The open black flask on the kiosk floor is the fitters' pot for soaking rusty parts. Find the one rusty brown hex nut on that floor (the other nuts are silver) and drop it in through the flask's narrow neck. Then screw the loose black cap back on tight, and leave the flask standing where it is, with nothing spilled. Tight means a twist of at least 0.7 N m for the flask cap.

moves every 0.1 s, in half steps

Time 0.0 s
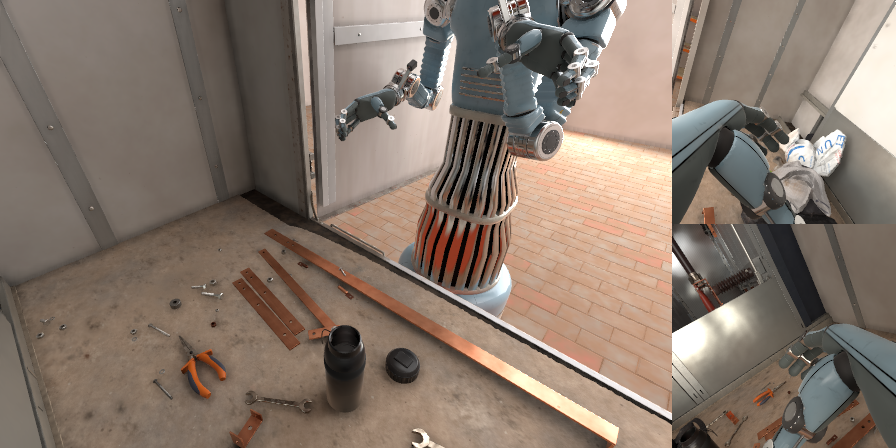C534 R520570468518543411402503482108t516523626i525655627m507655627r489656622l472656603e584575577 L573526393425544451445500583108t516477626i525345627m507345627r489344622l472344603e621573450

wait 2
Rr500488503l500497502
Rr499453501l502470515
Ri501500500r500421478l507429508
Rr501424450l509412473
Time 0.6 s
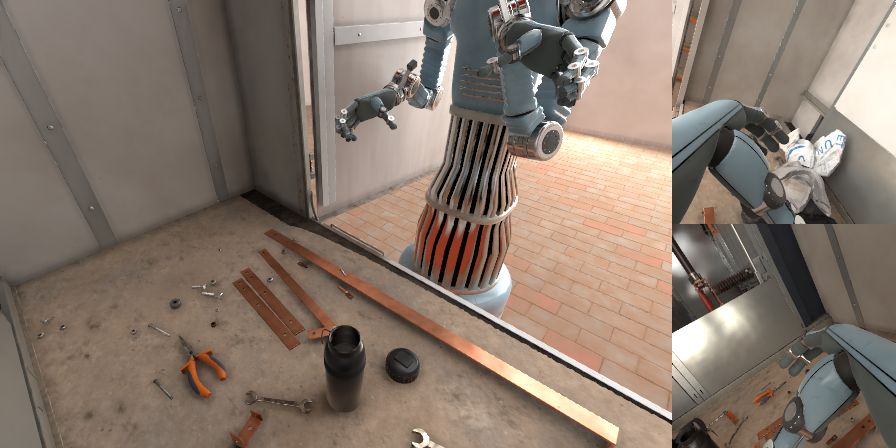C534 R520570468518543411402504482108t516523626i525655627m507655627r488608622l475623618e584575577 L573526393425544451445500583108t516477626i525345627m507345627r489344622l472344603e621573450

Rr501455452l505439449
Rr502486471l502475457
Rr501498495l500498478
Rr501499497l501499492
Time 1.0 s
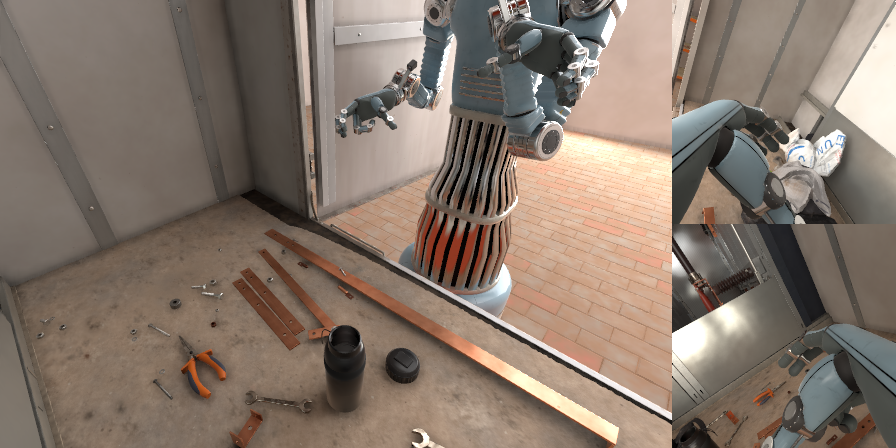C534 R520570468518543411402504482108t516523627i526655627m507655627r490564574l479561568e584575577 L573526393425544451445500583108t516477626i525345627m507345627r489344622l472344603e621573450

Rt500503501i500494500m500494500r500499497l501500494 Lt500495500i500505500m500505500r500505500l500503502
R495496494503498502500t500512500i500488500m500488500 L496498492500502497500
R489492485508498506500t500511500i500488500m500488500 L491496481500504497500t500495500i500505500m500505500r500505500l500502502
R481488475513496509500i500488500m500488500l501500500 L487494466499506494500t500497501i500502501
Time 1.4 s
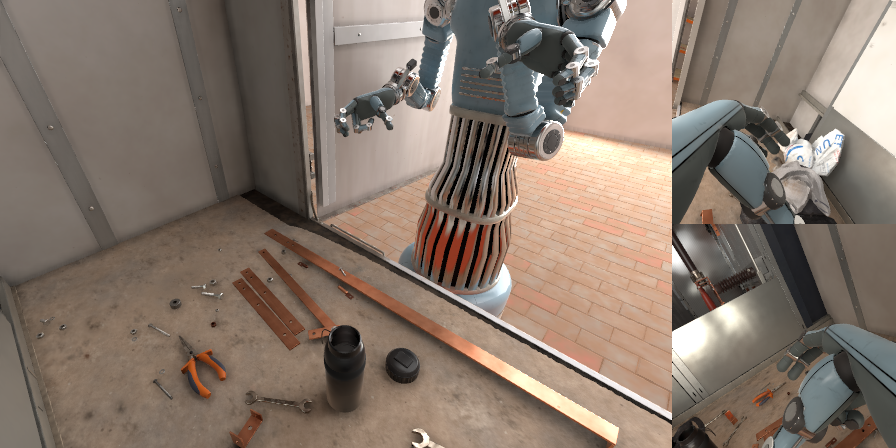C534 R518569466518546413402502481096t516532627i526644627m506645627r490563572l479561563e581576576 L572526391425545452446501584106t516472626i525350627m506350627r489349622l472347605e621572449

R474482464518494515500t500510500i500488500m500488500 L482492453500510490500t500499500i500501500
R465476456523492519500i500488500m500488500 L474492443499514487500
R460474450527492521500i500490500m500490500 L470488435498514486500e507476449
R459472447528492522500t500507499i500495500m500495500 L470488432496514485500e513470436
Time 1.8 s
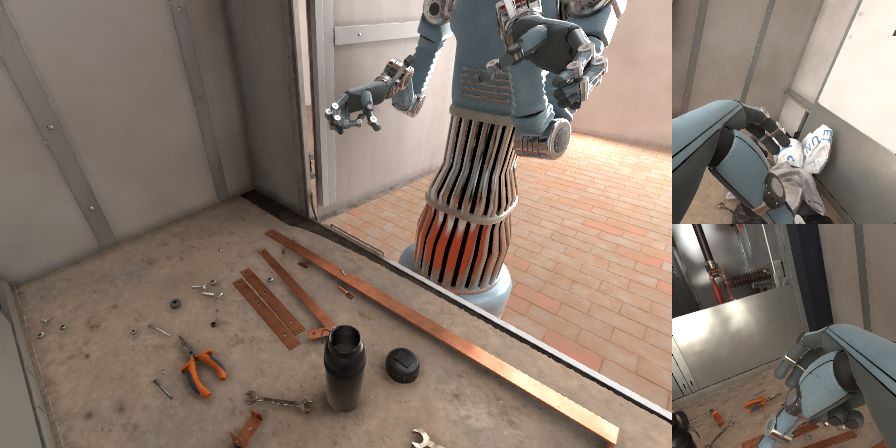C534 R511565457515562423404493475073t516541628i526630627m506631627r490563572l479561563e562578565 L566524379425552458454506589104t516471627i525351628m506351627r489350622l472347606e621568441

R460472445528492522500t500508500i500497500m500497500 L471488430497514483500e511470442
R459472447528492522500t500505500 L471486430499516484500e505468452
R461472448527490524500t500505500 L470486432498516486500e504468456
R461474448527490521500t500501500i500499500m500499500 L470488432498514486500
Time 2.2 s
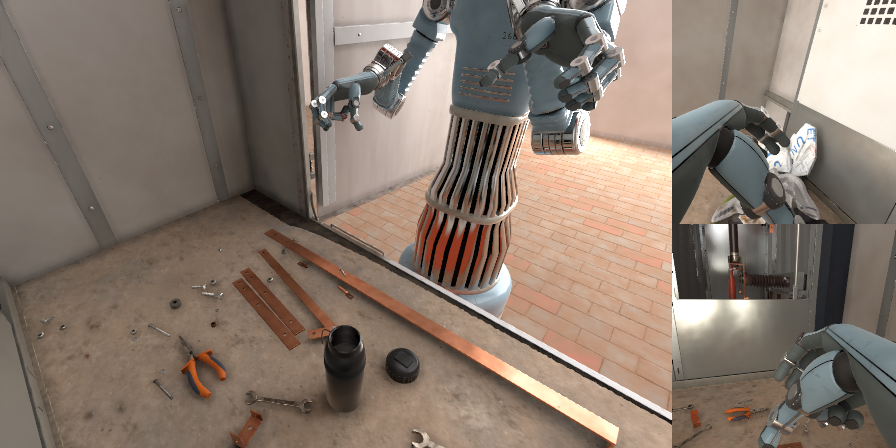C534 R502560446508579439408482465063t516548628i526627627m506628627r490563572l479561563e542573550 L560522364428560466466512593104t516471626i525351627m506351627r489350622l472347606e622561429

R461474448527492521500t500503500i500497500m500497500r500500498l501500498 L471488430496514485500
R462474446527492524500t500501500i500499500m500499500r500500499l501500500e432454440 L470486432496514485500
R462474446527490524500t500502500i500501500r500501500 L470486432498514486500
R462474446527490521500r500500501 L468488431498516486500
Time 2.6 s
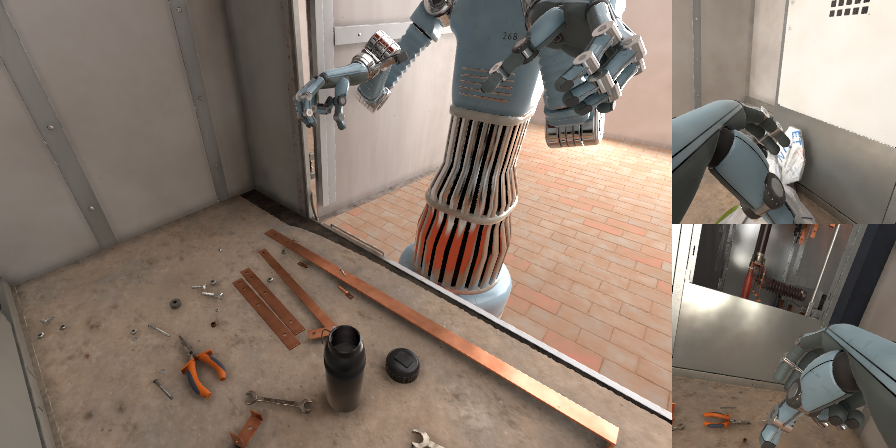C534 R492555435496591458414476455059t516550628i526626627m506626627r491563571l479561562e527563536 L553520349432568473479516596104t516471626i525351627m506351627r489350622l472347606e621553420

R462476446527492521500i500501500 L468488431496516485500
R462476446528492522500 L470488432496514485500
R462476446527490521500 L470486432498514486500
R463476445525490523500 L471488440496512488500
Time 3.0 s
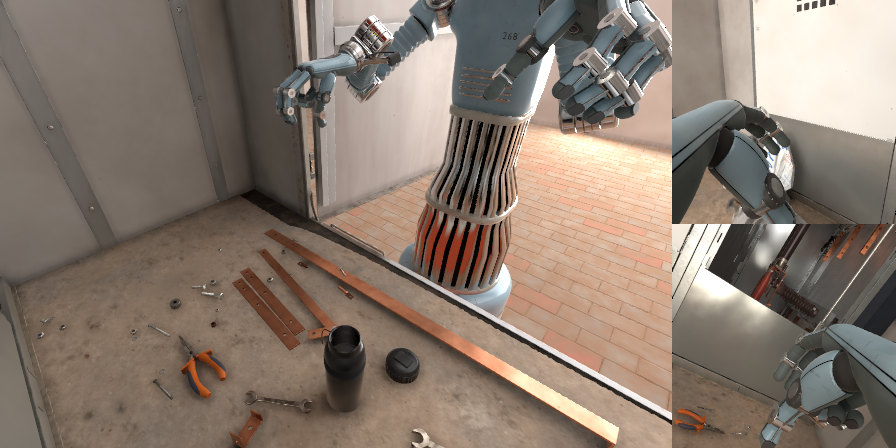C534 R483550424483596478422474443059t516551628i526627627m506627627r491563572l479561563e518552523 L546518334437575480492519598104t516471626i525351627m506351627r489350622l472347606e619542413

R463478445525490523500 L476490451497510490500
R465478446525490523500 L484494464499508492500
R465478446525490523500 L492496477499506494500
R465480446525490523500 L495496489
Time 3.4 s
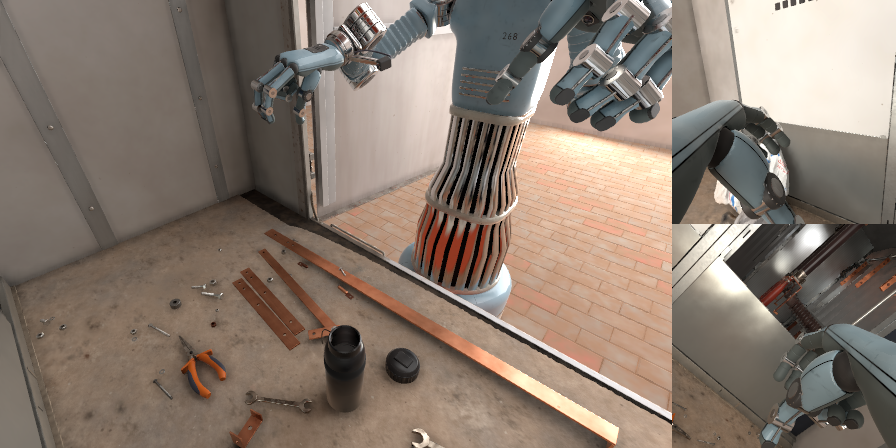C534 R473545412468595496431474433059t516551628i526627627m506627627r491563572l479561563e514539511 L542517325441579484500520598104t516471626i525351627m506351627r489350622l472347606e617534409

R465480446527492521500
R469484451523492519500
R476486458519492518500
R482490473512494514500e503468475
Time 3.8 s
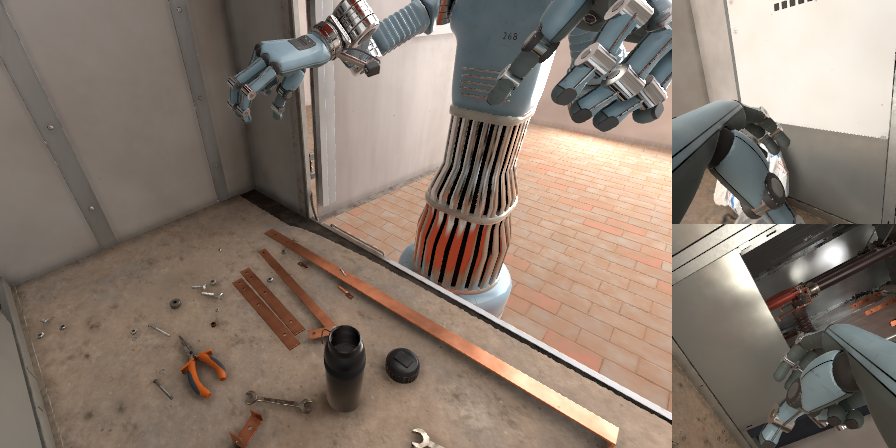C534 R465541402454588512439478424059t516551628i526627627m506627627r491563572l479561563e515528499 L542516325441579483500521598104t516471626i525351627m506351627r489350622l472347606e617533409

R490494483507496507500
R496500492503496502500
R501502496 L502500501
R500500500499500502500
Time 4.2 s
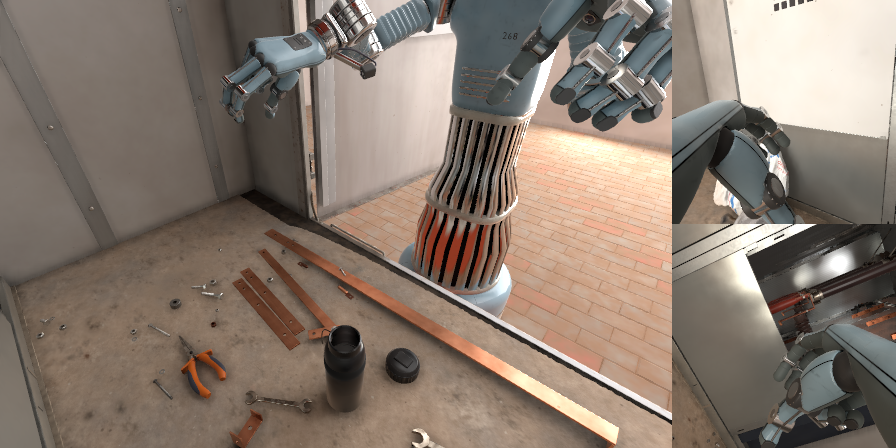C534 R463540400451586514441479422059t516551628i526627627m506627627r491563572l479561563e515525497 L542516325441579483500521598104t516471626i525351627m506351627r489350622l472347606e617533409

hold
hold
hold
R502504501 L500504500
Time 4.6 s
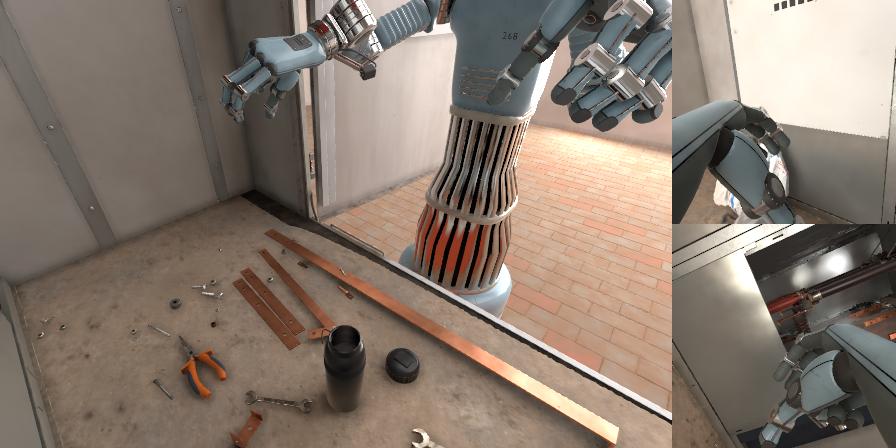C534 R463540400450586514441478422059t516551628i526627627m506627627r491563572l479561563e515525497 L542516325441579483500521598104t516471626i525351627m506351627r489350622l472347606e617534409

R501512498e502518497 L500512500e500512497
R501520498e502532494 L499520502e497524498
R500528500501500498500e501540496 L498526499e491534499
R499532502e498544496 L498530499e491540499
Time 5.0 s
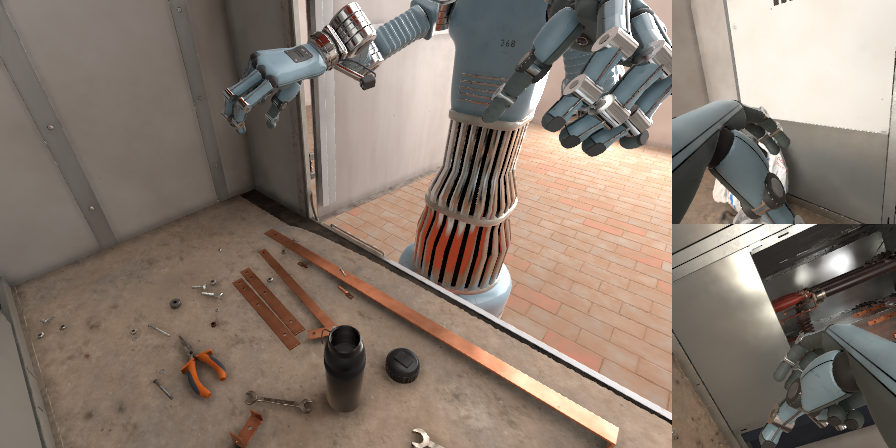C534 R463545400451586514441479422059t516551628i526627627m506627627r491563572l479561563e516531496 L542522325441579484500521598104t516471626i525351627m506351627r489350622l472347606e616538409

R499540502e498552496 L500538500e491548499
R500546500e498556496 L500546500e491552499
R501550498e498558496 L500552500e493556500
R500546500e495556497 L500548503501500498500e494554498
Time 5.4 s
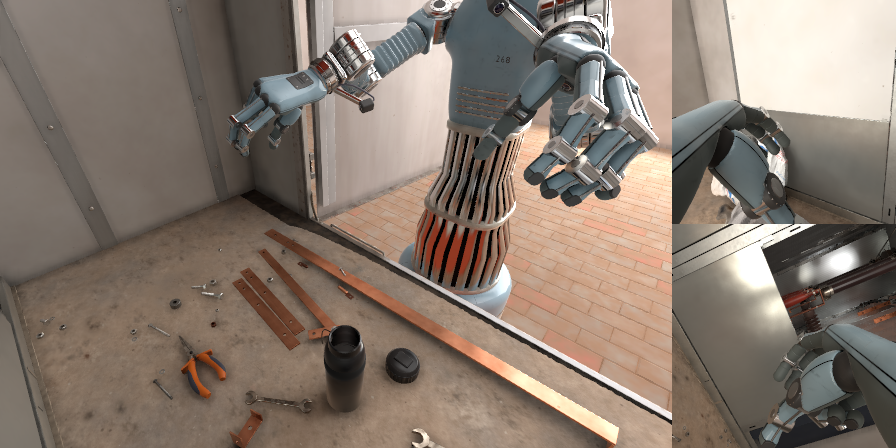C534 R463557400451586514441479422059t516551628i526627627m506627627r491563572l479561563e515544496 L542533325441579484500520598104t516471626i525351627m506351627r489350622l472347606e615550409

R500544500e495554497 L502544501e493552495
R499540502e493552495 L500540500e493550495
R502540501e493552495 L500538500e493548495
R502536501e493550495 L500536500e492546494
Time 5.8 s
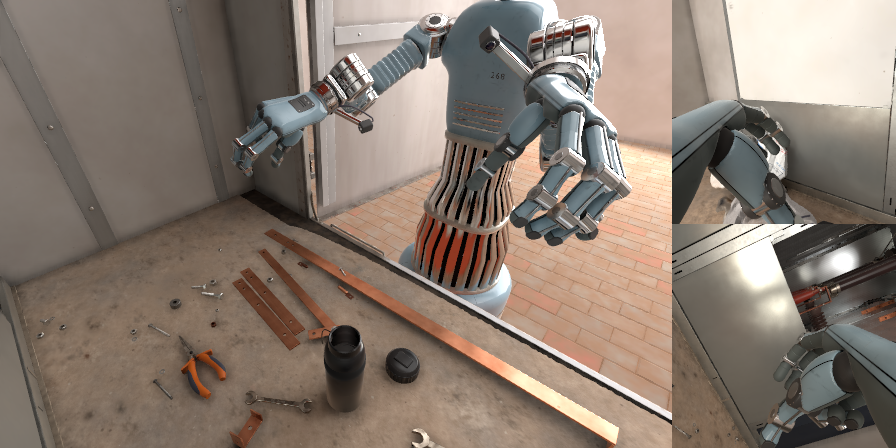C534 R463566400451586514441479422059t516551628i526627627m506627627r491563572l479561563e514556495 L542542324442580484500520598104t516471626i525351627m506351627r489350622l472347606e613561408

R500538500e493550495 L500536500e492548494
R500542500e495552494 L500540500e493550495
R500540500e495552494 L500540500e495550494
R500536500e492550494 L500538500e493548493
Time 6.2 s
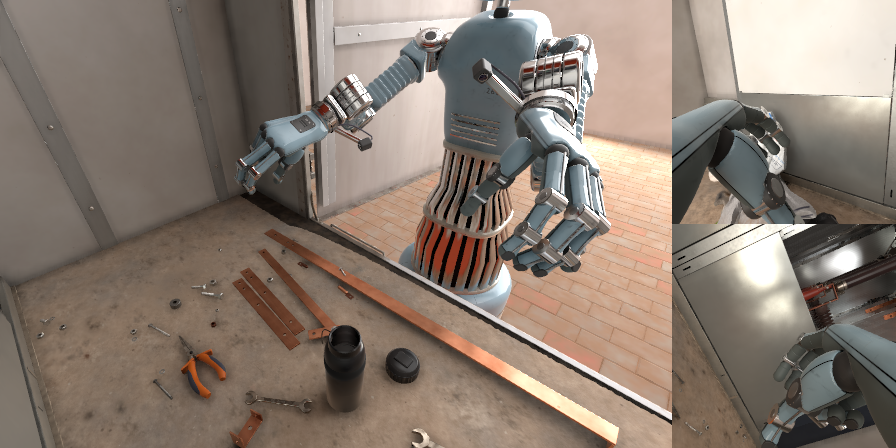C534 R463575400451586514441479422059t516551628i526627627m506627627r491563572l479561563e512567494 L542551324442580484500520598104t516471626i525351627m506351627r489350622l472347606e612572407

R499540502501500498500e492550494 L500540500e493550493
R500540500e492552494 L500540500e493550493
R502538501e493552493 L502538501e493550493
R500536503e492552494 L502538501e493548493
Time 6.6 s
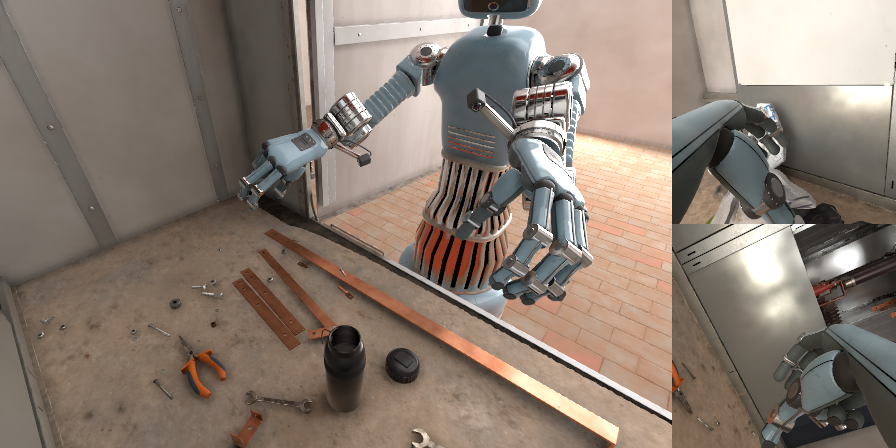C534 R463584400452586515441480422059t516551628i526627627m506627627r491563572l479561563e511579493 L542560324442580484500520598104t516471626i525351627m506351627r489350622l472347606e610584405

R500540500e492552494 L500540500e492550494
R500542500e493552493 L500540500e490550493
R500538500e493552493 L499538502e491548491
R500534500e493550493 L499536502e492548490
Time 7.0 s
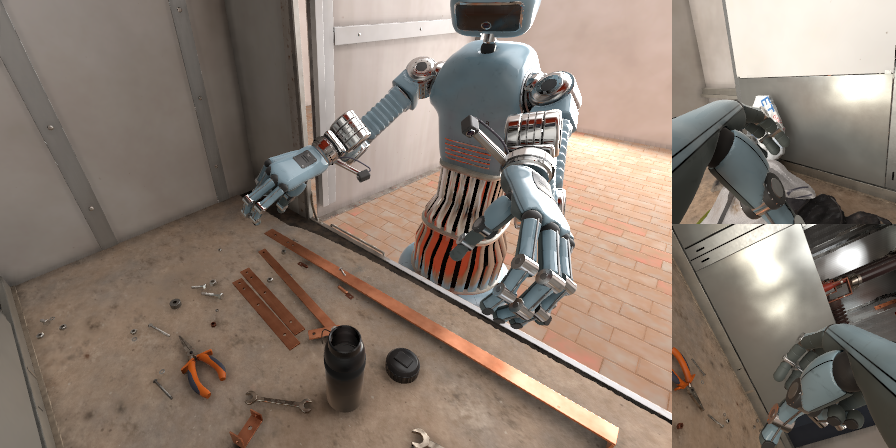C534 R463593400451586514441480422059t516551628i526627627m506627627r491563572l479561563e509591491 L541569324442580484501520598104t516471626i525351627m506351627r489350622l472347606e608595404

R499540502e493552493 L502540501e491550491
R500540500e493554493 L502540501e491550491
R502540501e493554493 L500538500e491550491
R502540501e493554493 L500538500e491548491
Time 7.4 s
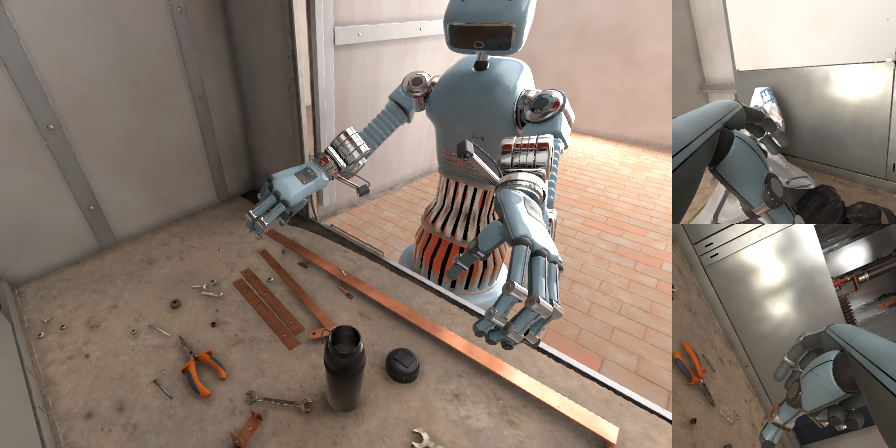C534 R463602400452586515441480422059t516551628i526627627m506627627r491563572l479561563e507603490 L541578324442580484500520598104t516471626i525351627m506351627r489350622l472347606e607606402

R499540502e494554491 L500540500e491550491
R499538502e494554491 L502538501e491550491
R502536501e492552490 L502538501e490548490
R502538501e492552490 L500538500e489548492
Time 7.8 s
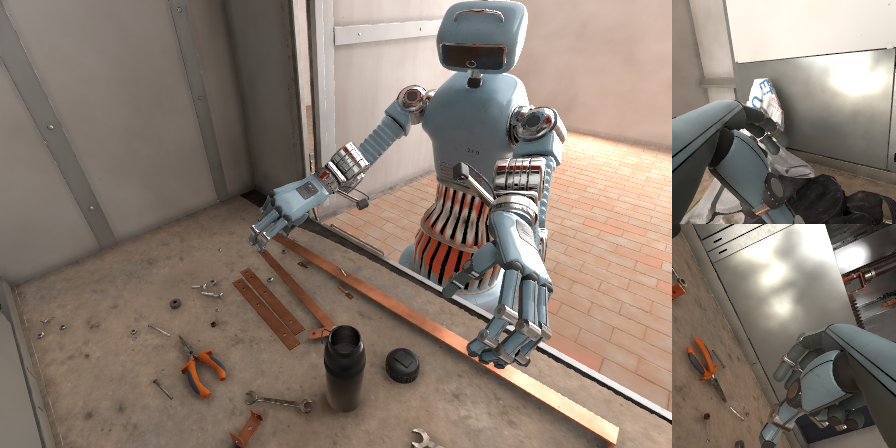C534 R463611400451586514441480422059t516551628i526627627m506627627r491563572l479561563e506615488 L542587324442580484500520598104t516471626i525351627m506351627r489350622l472347606e605617400

R500538500e495554489 L500538500e489548492
R500536500e495552489 L500538503e490548490
R502536501e495552489 L502536501e490548490
R500536503e495554489 L502536501e487548491
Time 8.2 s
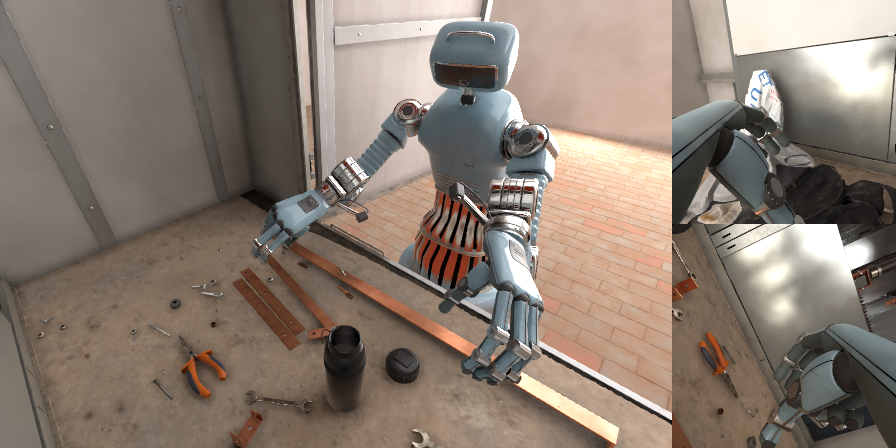C534 R463619400452586515441480422059t516551628i526627627m506627627r491563572l479561563e505627486 L542596324442580484500520598104t516471626i525351627m506351627r489350622l472347606e602628398

R500536500e496554488 L500534503e487548491
R500532500500500503500e496552485 L500530503e485546490
R502524501e494548484 L502524501e485540487
R502516501e498536486 L502518501e487530491
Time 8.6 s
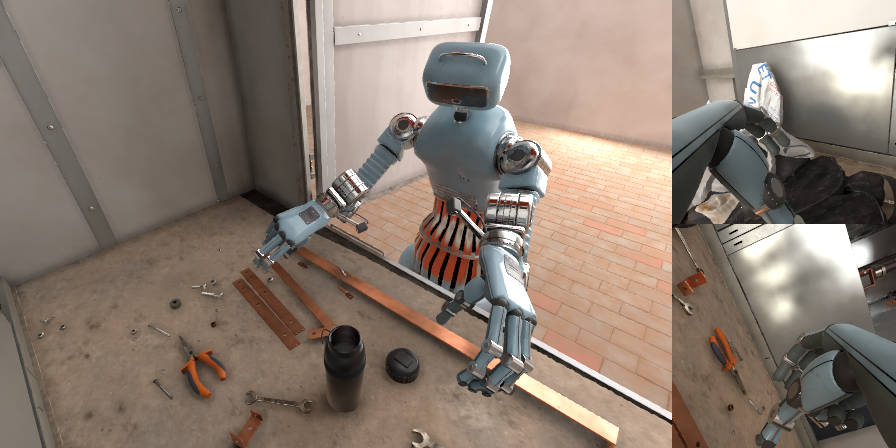C534 R463626400450586515441479422059t516551628i526627627m506627627r491563572l479561563e504638483 L542602325442580484500520598104t516471626i525351627m506351627r489350622l472347606e599638396

R502508501e504522491 L502510501497500500500e490520498
Re506512495 L503500502e493510503
R502502501
hold
L499502502
